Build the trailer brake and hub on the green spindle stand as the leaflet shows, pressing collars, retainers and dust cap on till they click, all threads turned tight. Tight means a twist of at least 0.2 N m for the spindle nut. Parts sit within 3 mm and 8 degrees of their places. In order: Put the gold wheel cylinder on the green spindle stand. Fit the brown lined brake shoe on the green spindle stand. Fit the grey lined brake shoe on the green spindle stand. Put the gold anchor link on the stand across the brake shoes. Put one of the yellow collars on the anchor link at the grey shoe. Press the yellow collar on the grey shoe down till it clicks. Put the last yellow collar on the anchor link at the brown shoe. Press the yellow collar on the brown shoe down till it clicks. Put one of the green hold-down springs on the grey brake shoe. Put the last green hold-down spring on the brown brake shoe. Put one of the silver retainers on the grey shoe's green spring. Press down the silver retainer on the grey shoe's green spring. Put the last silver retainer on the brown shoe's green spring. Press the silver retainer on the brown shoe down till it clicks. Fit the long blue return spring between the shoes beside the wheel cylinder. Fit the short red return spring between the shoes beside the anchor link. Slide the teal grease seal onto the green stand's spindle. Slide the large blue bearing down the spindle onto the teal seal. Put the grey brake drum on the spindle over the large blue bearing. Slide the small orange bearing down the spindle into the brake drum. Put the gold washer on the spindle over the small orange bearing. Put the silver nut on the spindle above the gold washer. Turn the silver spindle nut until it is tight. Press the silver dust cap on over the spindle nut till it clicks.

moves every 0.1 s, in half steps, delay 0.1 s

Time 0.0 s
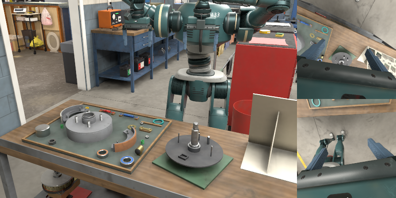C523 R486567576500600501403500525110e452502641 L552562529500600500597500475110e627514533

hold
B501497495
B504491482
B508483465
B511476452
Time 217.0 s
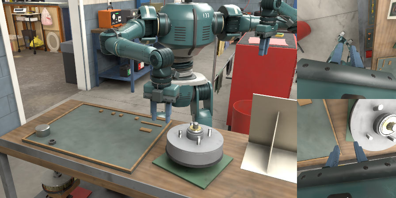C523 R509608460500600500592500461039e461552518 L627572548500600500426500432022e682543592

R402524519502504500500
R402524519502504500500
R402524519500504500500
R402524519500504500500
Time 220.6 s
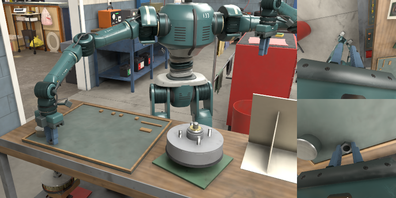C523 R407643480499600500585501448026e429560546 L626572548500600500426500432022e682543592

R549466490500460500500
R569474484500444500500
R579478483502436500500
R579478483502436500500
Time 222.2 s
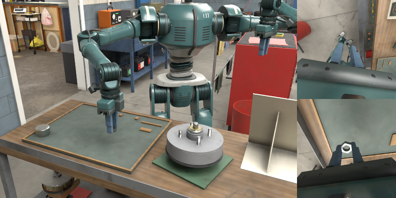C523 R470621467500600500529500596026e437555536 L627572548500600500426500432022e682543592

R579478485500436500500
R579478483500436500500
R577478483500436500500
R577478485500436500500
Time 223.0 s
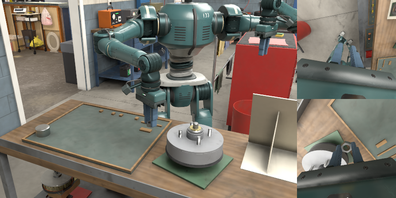C523 R504612460500600500436500576026e456553520 L627572548500600500426500432022e682543592

R579478485500436500500
R577478485500436500500
R577478483500436500500
R577478483498436500500
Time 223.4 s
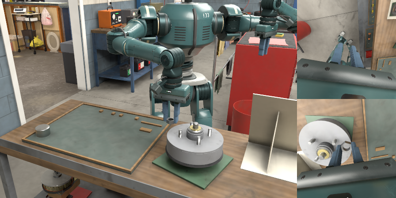C523 R522607457500600501407500537026e470551514 L627572548500600500426500432022e682543592

R575478485498436500500
R571482486500440502500
R553496490500456502500
R531508492498472500500
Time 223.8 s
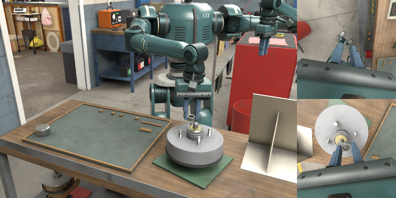C523 R538603454499600501400499492026e487548511 L627572548500600500426500432022e682543592

R512508497498486498500
hold
R500500500
hold
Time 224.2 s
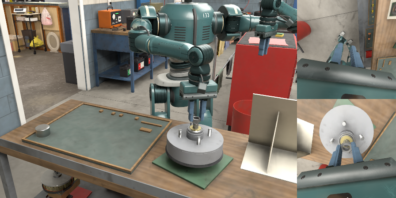C523 R540604453499600500402499482026e492548511 L626572548500600500426500432022e682543592

hold
R500508498
R500514496
R502516498
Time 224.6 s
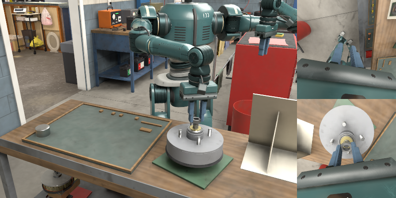C523 R540605453499600500401499483026e492549511 L627572548500600500426500432022e682543592

R502516500
R500522498
R500520498
R500510498500500500500
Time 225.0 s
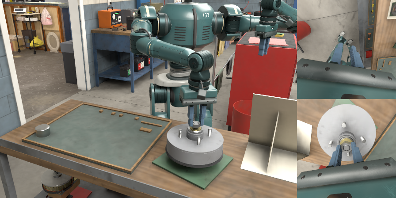C523 R540608453499600501402499483026e493551511 L626572548500600500426500432022e682543592

hold
hold
R500510498500542500500
R500510498500586500500
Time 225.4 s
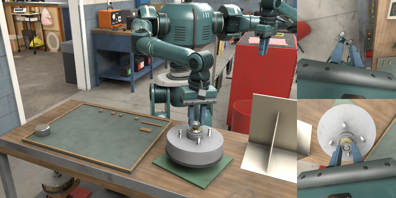C523 R540608453499600501401499487026e493551511 L626572548500600500426500432022e682543592

R500510498500602500500
R500510498500602500500
R500510498500602500500
R500510498500604500500
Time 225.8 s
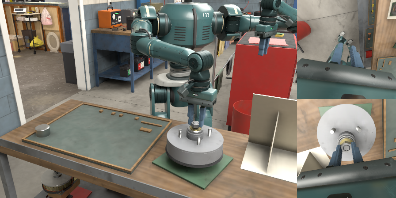C523 R540608453499600501418499558026e493551511 L626572548500600500426500432022e682543592

R502510498500604500500
R502510498500602500500
R502510498500604500500
R502510498500604502500
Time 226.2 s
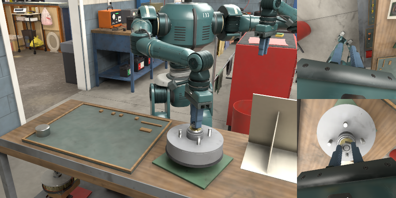C523 R540608453499600501483499598026e493551511 L626572548500600500426500432022e682543592

R502510498500604500500
R502510498500604500500
R502508496500602500500
R502508496500602500500
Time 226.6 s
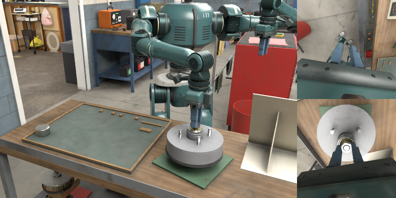C523 R540608453499600501557500582026e493551511 L626572548500600500426500432022e682543592

R502508496498604500500
R502508496498604500500
R502508496500604500500
R500508496500604500500
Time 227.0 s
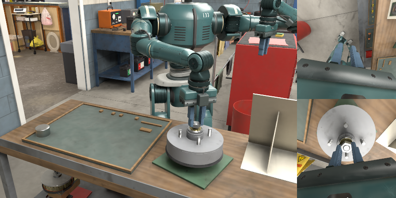C523 R540608453499600501598500519026e493552511 L626572548500600500426500432022e682543592

R500508496498604502500
R500508496500604502500
R500508496500604500500
R500508496500602500500
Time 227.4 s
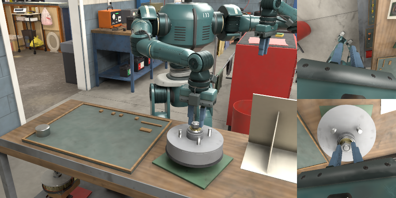C523 R540608453499600501583501445026e493552511 L626572548500600500426500432022e682543592

R500508496500604502500
R500508496500604502500
R500508496500604500500
R500508496498604500500
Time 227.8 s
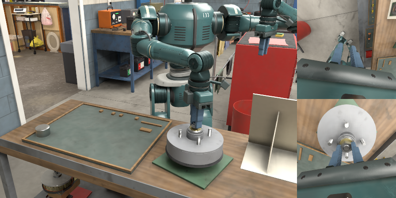C523 R541609453499600501521501402026e494553511 L626572548500600500426500432022e682543592

R500508498500604502500
R500508498500596500500
R500508498500560500500
R500508498500522500500
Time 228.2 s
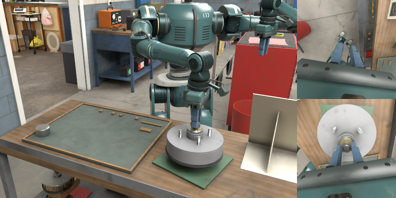C523 R540609453499600501452500412026e493553511 L627572548500600500426500432022e682543592

hold
hold
R500508498500500500511
hold
hold
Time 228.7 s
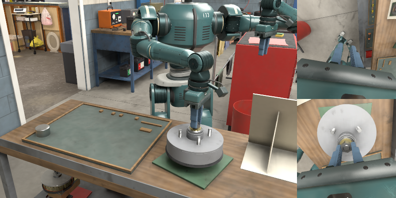C523 R541609453499600501449500414027e493553511 L627572548500600500426500432022e682543592

hold
R500498500500494500500
R500498500500456500500
R500500500500416500500
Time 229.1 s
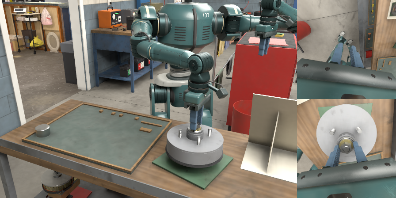C523 R540610453499600501450500413037e494554511 L627572548500600500426500432022e682543592

R500500500500398500500
R500500500500394500500
R500500500500394500500
R500500500500394500500
